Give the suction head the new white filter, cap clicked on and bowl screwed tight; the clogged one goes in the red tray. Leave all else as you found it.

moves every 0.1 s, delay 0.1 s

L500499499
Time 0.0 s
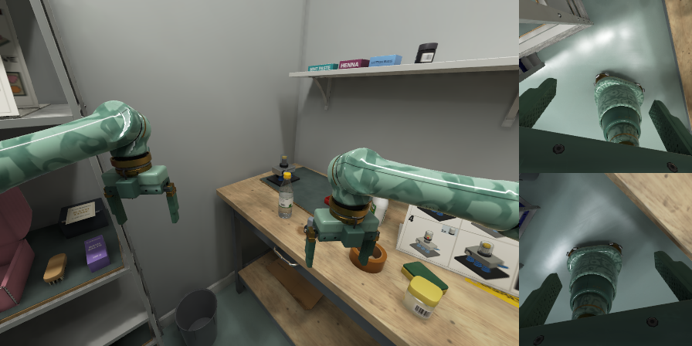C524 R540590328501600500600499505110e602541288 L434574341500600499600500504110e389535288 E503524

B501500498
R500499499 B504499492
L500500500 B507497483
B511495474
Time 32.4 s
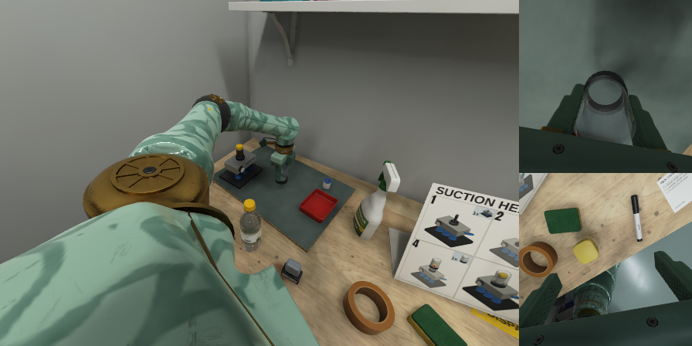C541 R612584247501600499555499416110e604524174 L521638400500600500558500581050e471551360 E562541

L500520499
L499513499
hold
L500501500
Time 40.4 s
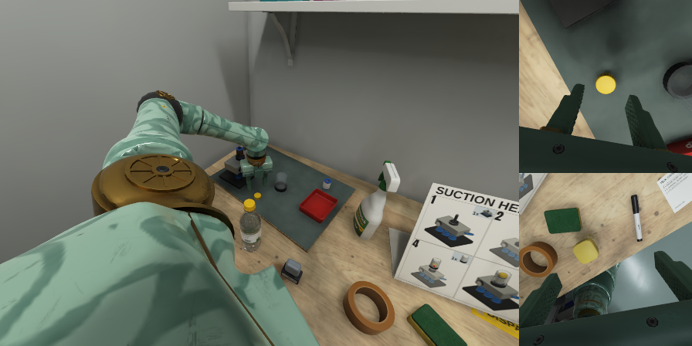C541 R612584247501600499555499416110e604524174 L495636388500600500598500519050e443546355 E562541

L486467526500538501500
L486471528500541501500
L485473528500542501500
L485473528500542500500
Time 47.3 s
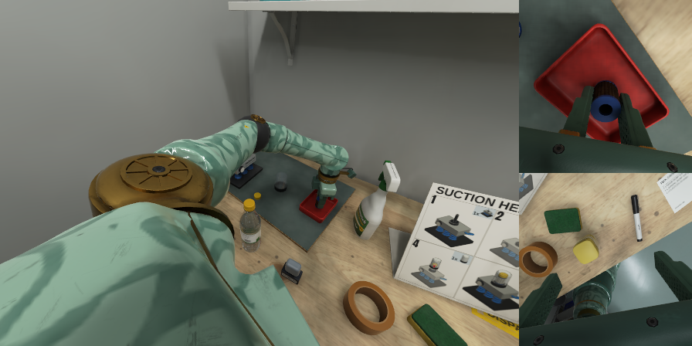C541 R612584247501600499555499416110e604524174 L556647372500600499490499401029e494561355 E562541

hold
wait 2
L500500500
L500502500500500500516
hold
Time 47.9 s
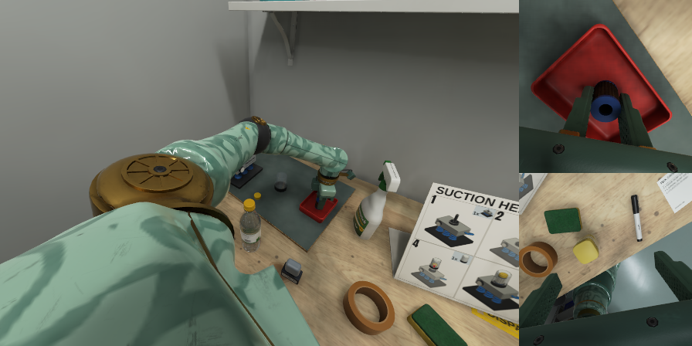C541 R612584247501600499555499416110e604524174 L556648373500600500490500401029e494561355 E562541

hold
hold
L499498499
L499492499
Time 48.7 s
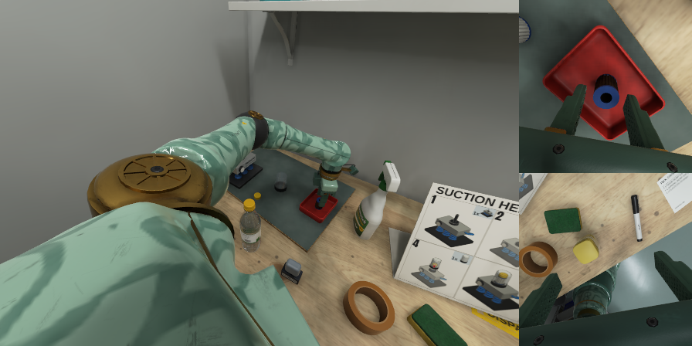C541 R612584247501600499555499416110e604524174 L557640373499600501486501401045e493558356 E562541

L509486518503537508500e525496493
L511495521504541509500
L510497521506540509500
L509498520507539507500
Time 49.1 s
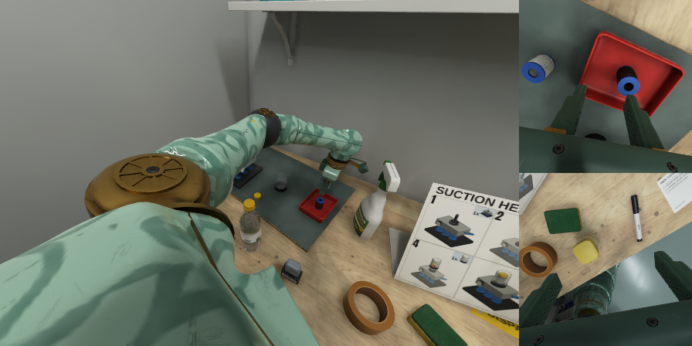C541 R612584247501600499555499416110e604524174 L560634381491599507440500420045e500556354 E562541

L509499520508539506500
L509499521509539505500
L511499520509539504500
L511498521509539502500e496499502
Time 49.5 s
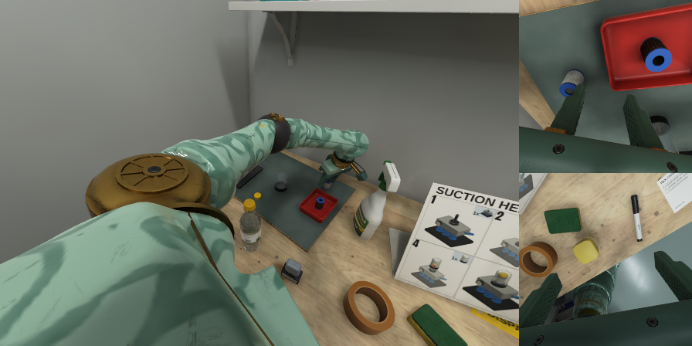C541 R612584247501600499555499416110e604524174 L564634389491597523406500466045e506558351 E562541

L511499521509539500500e490498504
L511498521510539499500
L511499519510538498500
L510499517508534498500
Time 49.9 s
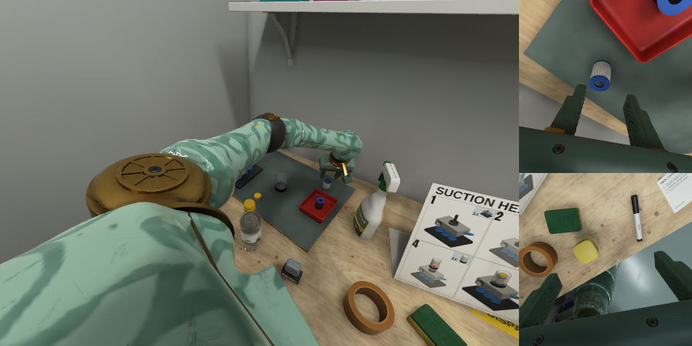C541 R612584247501600499555499416110e604524174 L570633398508593536402500521045e503558352 E562541

L507499513506527498500
L504499508504515498500
hold
hold
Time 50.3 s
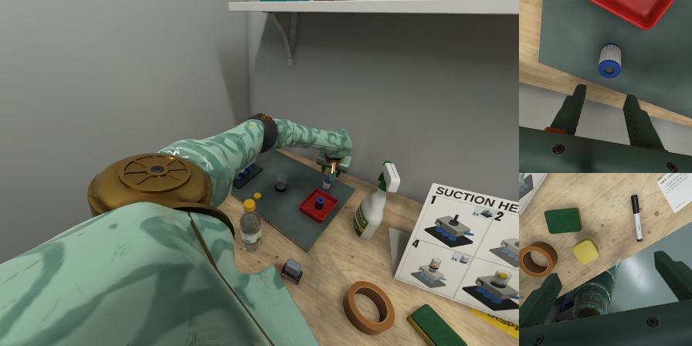C541 R612584247501600499555499416110e604524174 L572633402522590538414500551045e498559354 E562541

hold
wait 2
L499500499
hold
L499500500
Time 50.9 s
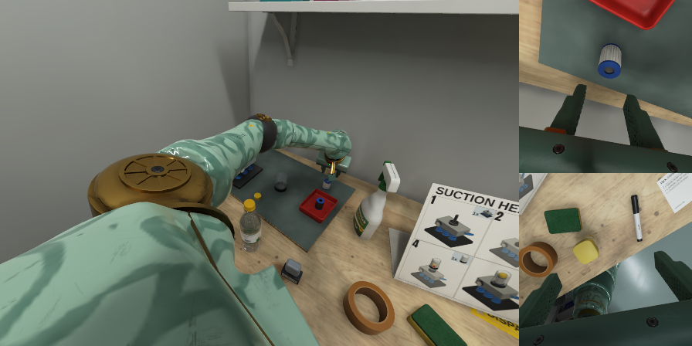C541 R612584247501600499555499416110e604524174 L572633402522590538414500551045e498559354 E562541

hold
hold
L500507500
L500516501
L500525501
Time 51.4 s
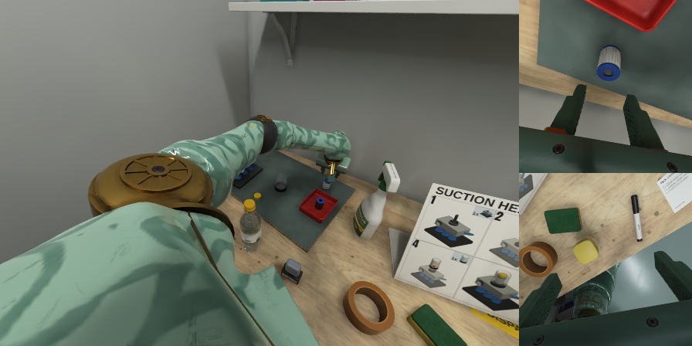C541 R612584247501600499555499416110e604524174 L572636402522590538414500551045e498560354 E562541

L500529500
L499527499
L499520499
L500511500
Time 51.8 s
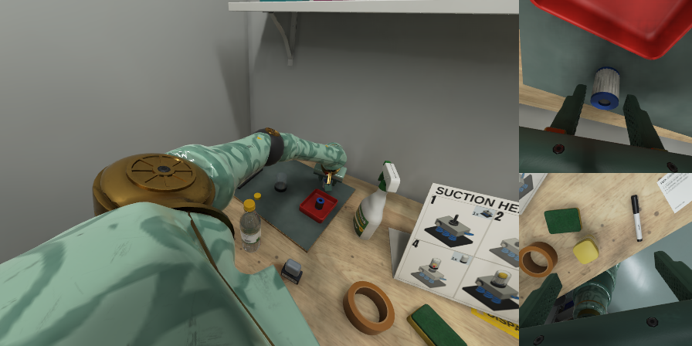C541 R612584247501600499555499416110e604524174 L572648402522590538414500551045e503567349 E562541

L500503500
hold
hold
hold
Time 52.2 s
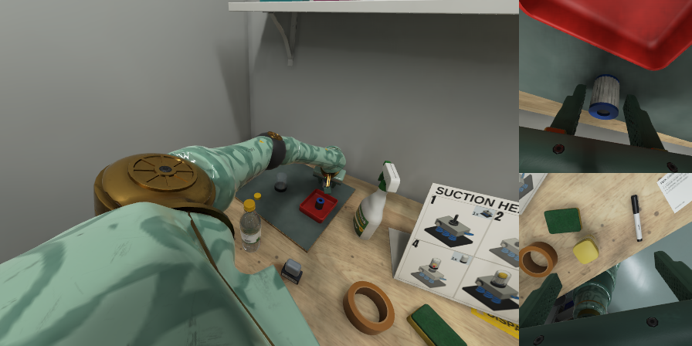C541 R612584247501600499555499416110e604524174 L572649403522590538414500551045e504568349 E562541

L500499500500500500460
L500499500500500500460
L500499500500500500460
hold
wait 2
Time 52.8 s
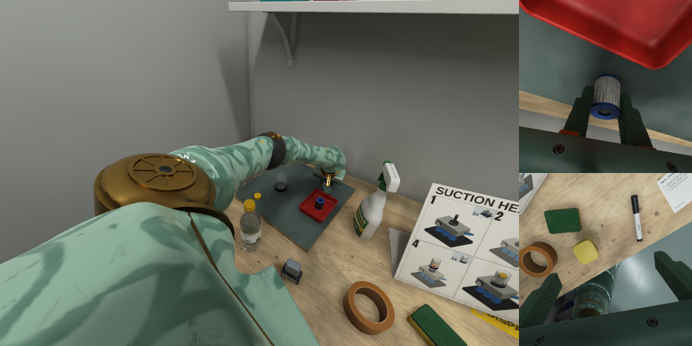C541 R612584247501600499555499416110e604524174 L572649403522590538414500551029e504568348 E562541

L499492499
L499483499
L499471500
L498462501e487477513
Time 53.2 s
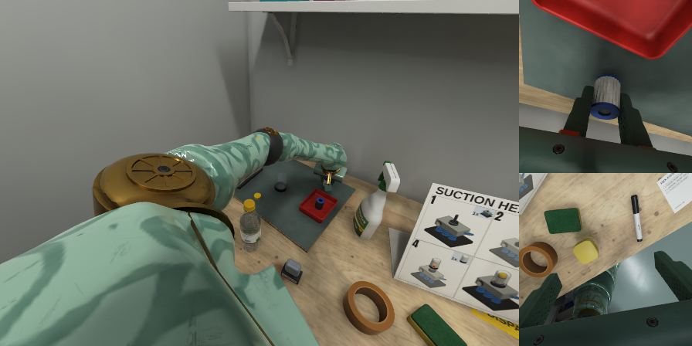C541 R612584247501600499555499416110e604524174 L572642403522590538414500551029e501564351 E562541

L489461503499495500500
L477465505499489500500
L463473509499483500500
L452480512500478500500
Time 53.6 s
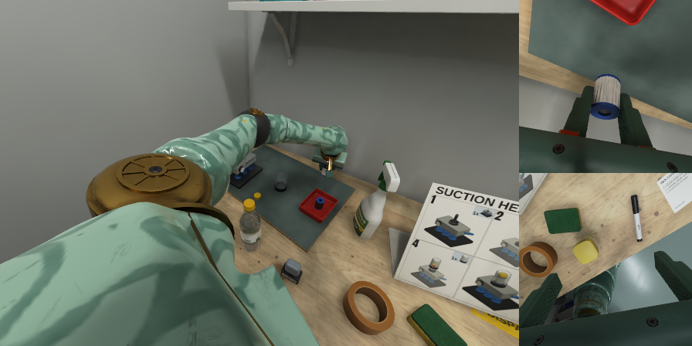C541 R612584247501600499555499416110e604524174 L566629404519590540409500542029e494557356 E562541

L447484513500475500500
L446485512499474500500
L447485512499475501500
L447484513500475501500
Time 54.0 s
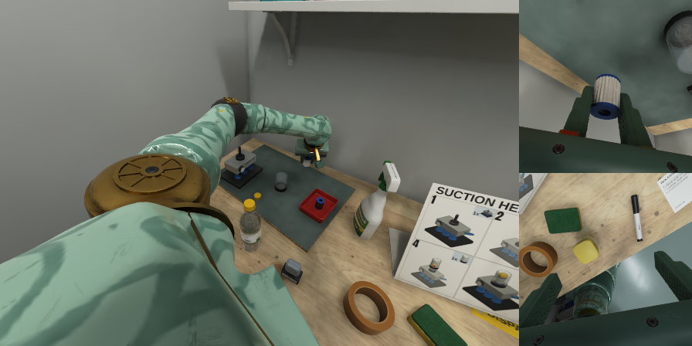C541 R612584247501600499555499416110e604524174 L544622409504590544400501508029e480551359 E562541

L447485512500474501500
L447485512499474500500
L447484512499475500500
L446484512500475501500
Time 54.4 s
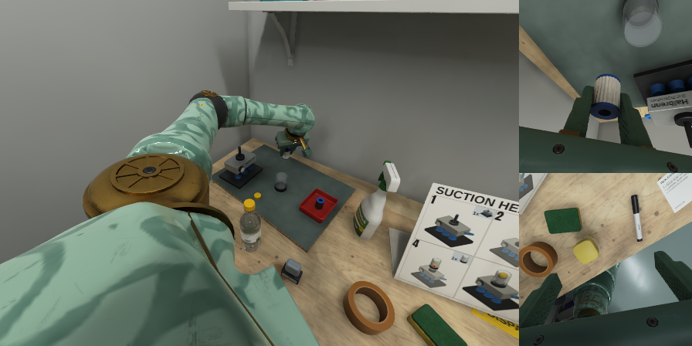C541 R612584247501600499555499416110e604524174 L523615415488590542404501472029e468548360 E562541

L446484512500474501500
L447484512500474500500
L447485511499475500500
L447486511499475500500
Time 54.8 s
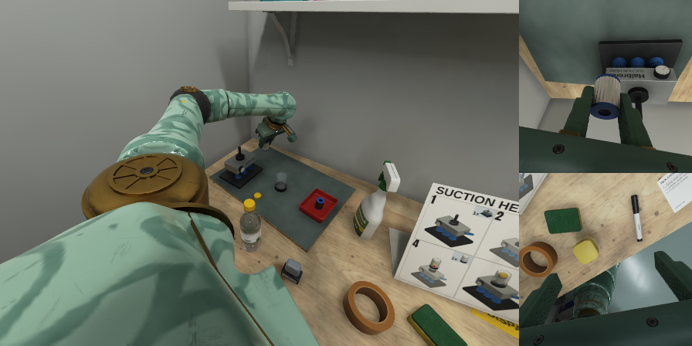C541 R612584247501600499555499416110e604524174 L500608420474590535421501439029e458545359 E562541

L448490511500475501500
L452494511500477501500
L463497508500482500500
L476498504500488500500
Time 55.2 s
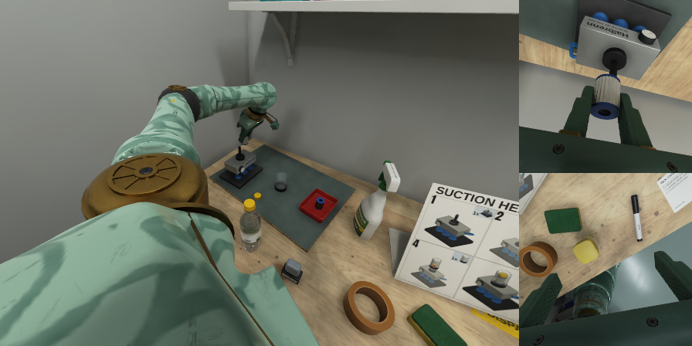C541 R612584247501600499555499416110e604524174 L480605424463590523446500416029e453544358 E562541

L488499502
hold
hold
hold
hold
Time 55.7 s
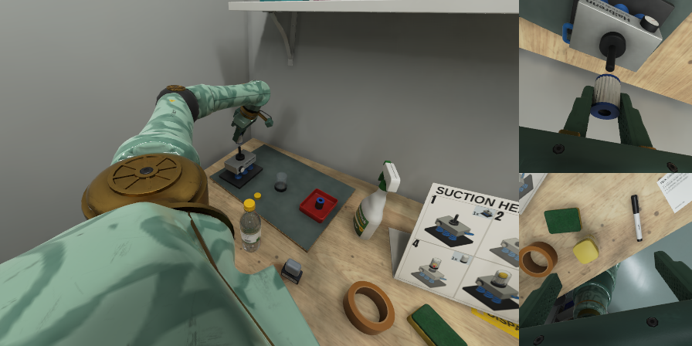C541 R612584247501600499555499416110e604524174 L475605425462590521452500412029e452544358 E562541

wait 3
L500504499
L500509499
L500512499
L500512499
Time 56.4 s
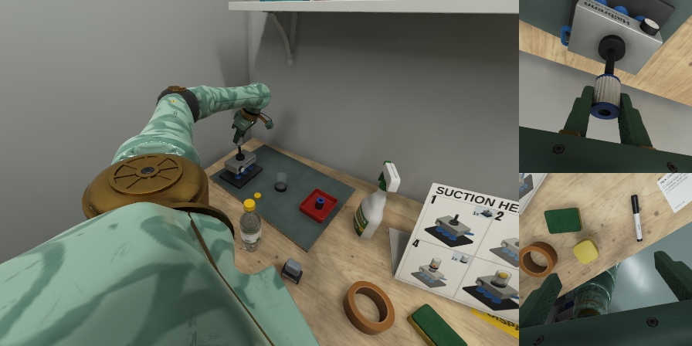C541 R612584247501600499555499416110e604524174 L475607425461590521452500412029e453545358 E562541

L500511499
L500508499
hold
L500501500
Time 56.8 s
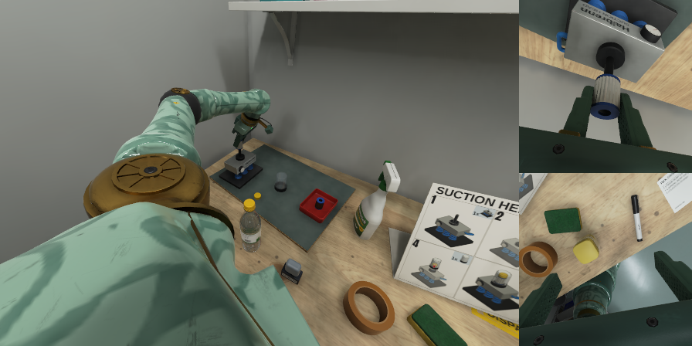C541 R612584247501600499555499416110e604524174 L476611425462590521452500412029e453546358 E562541

hold
hold
L500505499e502497501
L500511499
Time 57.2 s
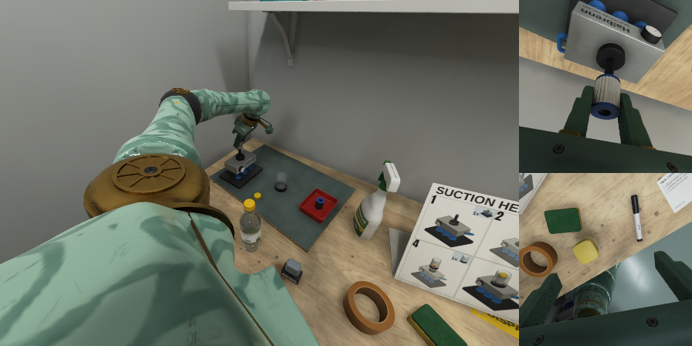C541 R612584247501600499555499416110e604524174 L476613425461590521452500412029e454546358 E562541

L500517500
L500522500
L500520500
L500515500
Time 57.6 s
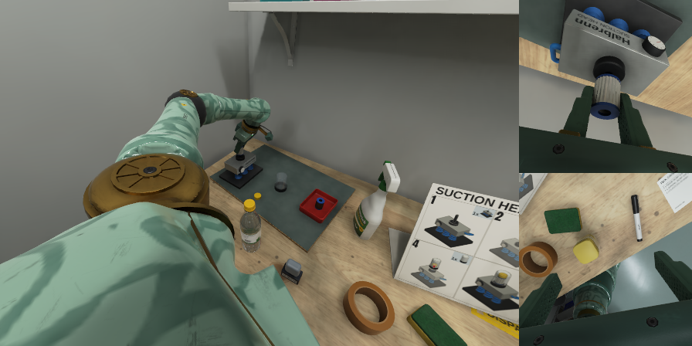C541 R612584247501600499555499416110e604524174 L476620425461590521452500412029e456547359 E562541

L500507499
L500502499
hold
hold
L500502500500500499521
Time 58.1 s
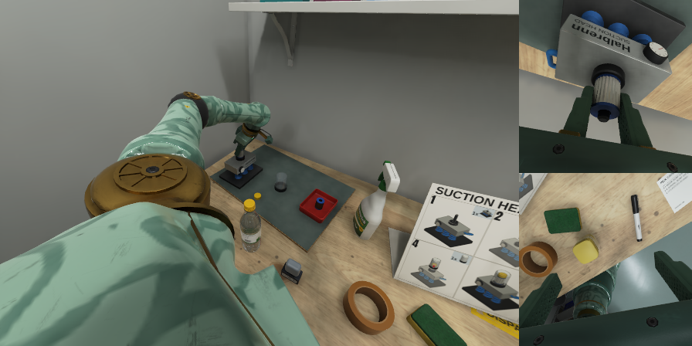C540 R612584247501600499555499416110e604524174 L476622425461590521452500412029e457548359 E562541

hold
L499501500
hold
L500494499
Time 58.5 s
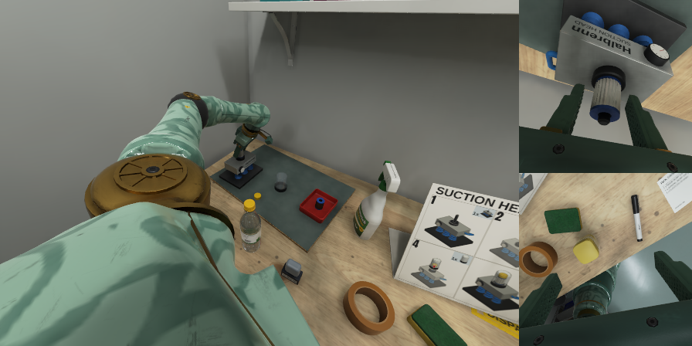C541 R612584247501600499555499416110e604524174 L476623425462590521452500412050e457548359 E562541

L500486499
L500476499500499500500
L499467499
L503468493499488498500
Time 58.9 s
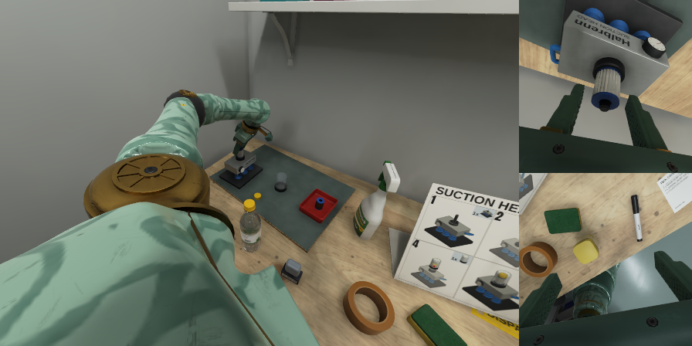C541 R612584247501600499555499416110e604524174 L476618425462590521452500412050e455547358 E562541

L507479482498471495500
L512493475498460493500
L513502474498457492500
L514508475499457492500
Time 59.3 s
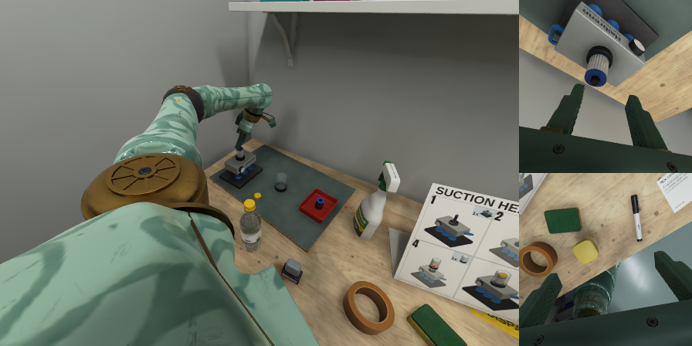C541 R612584247501600499555499416110e604524174 L479609418464593504492501400050e456545359 E562541

L513513475501457492500
L513517474502457492500
L513519475503458492500
L513521476504458493500
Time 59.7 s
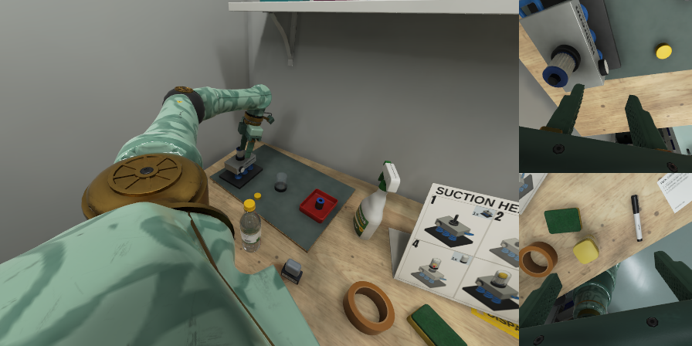C541 R612584247501600499555499417110e604524174 L484614408476596489545501411050e455545358 E562541

L513522476506457494500
L513523476506457495500
L513523476507458495500
L512524477508458496500
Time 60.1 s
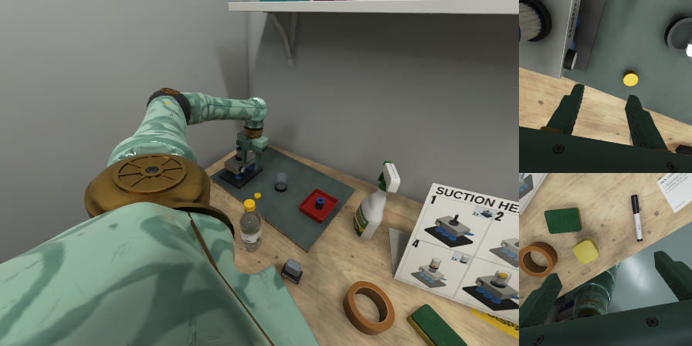C541 R612584247501600499555499416110e604524174 L490623399492599488588501453050e447545356 E562541

L512526477508458498500
L511524479507462499500
L509519483505471499500
L505512490503482499500
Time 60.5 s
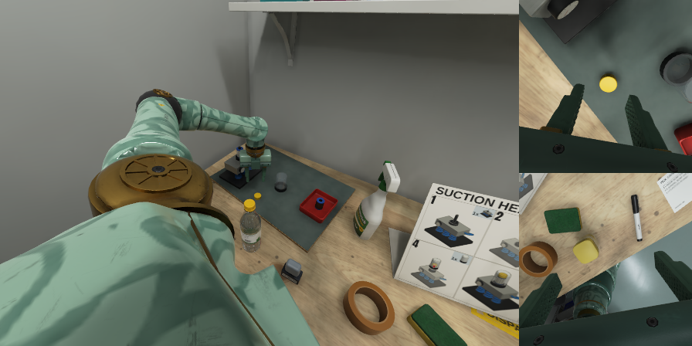C541 R612584247501600499555499416110e604524174 L495634388500600498599501516050e442546355 E562541

L502505495502492500500
hold
hold
hold
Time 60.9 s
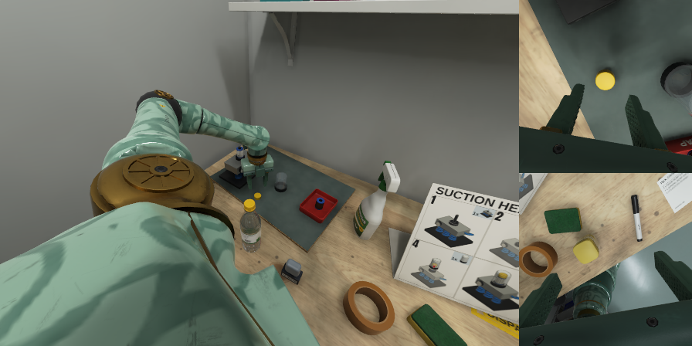C541 R612584247501600499555499416110e604524174 L496636387500600500596500527050e442546355 E562541

L500508500
L500517499
L500525499
L500529499
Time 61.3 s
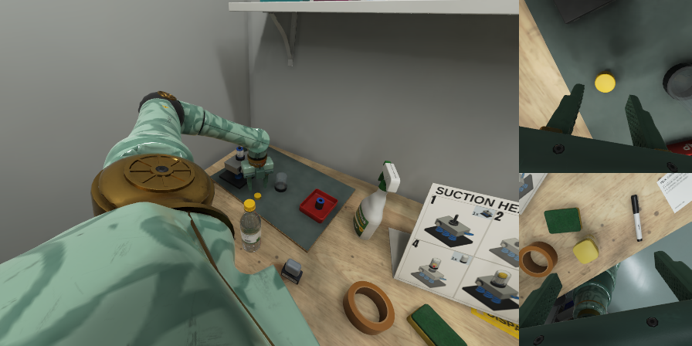C541 R612584247501600499555499416110e604524174 L496640386500600500596500527050e444547355 E562541

L500527499
L500521500
L499511500
hold
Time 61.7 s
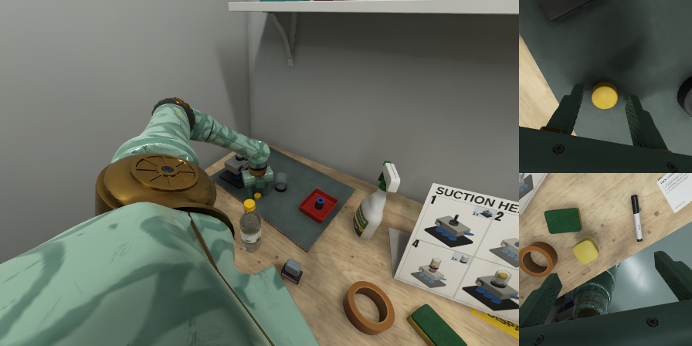C541 R612584247501600499555499416110e604524174 L496651386500600500596500527050e449551356 E562541

hold
hold
L500499500500500500460
L500500500500500500460
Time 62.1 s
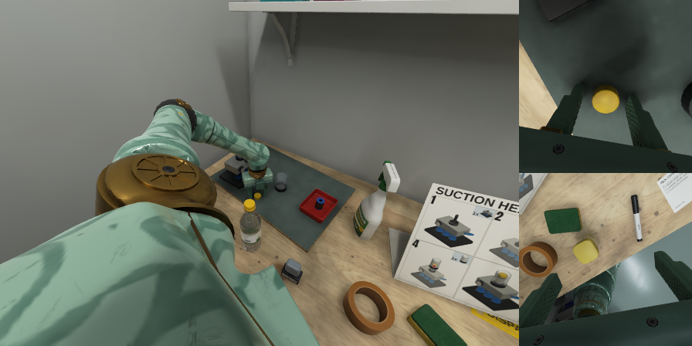C541 R612584247501600499555499416110e604524174 L496652386500600500596500527050e449551357 E562541

L500500500500500500467
hold
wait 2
L500493499
L500484499
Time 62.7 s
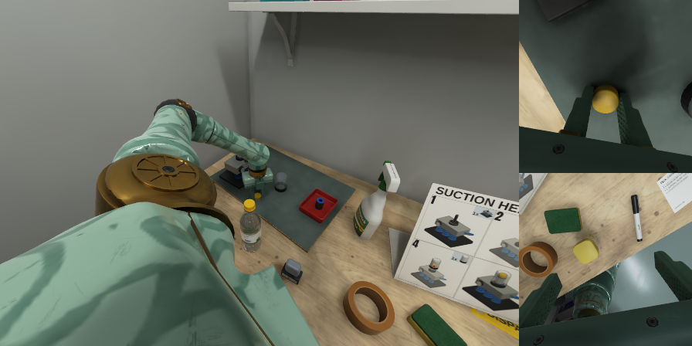C541 R612584247501600499555499416110e604524174 L496652386500600500596500527029e449551357 E562541

L500473500
L499465501
L496460507
L492460514
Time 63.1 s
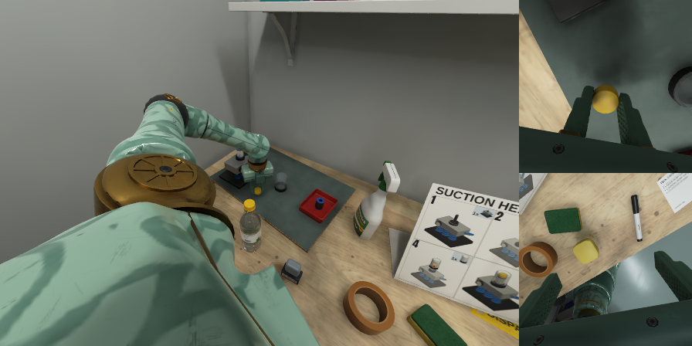C541 R612584247501600499555499416110e604524174 L496642387500600501596500527029e444547355 E562541

L487462523
L484465531
L482466535
L481467535
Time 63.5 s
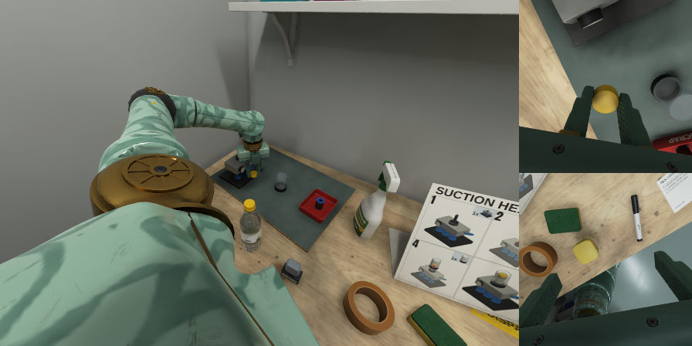C541 R612584247501600499555499416110e604524174 L492626396500600500596500527029e440544353 E562541

L481469536500500500500
L481472537
L480480539
L481488538
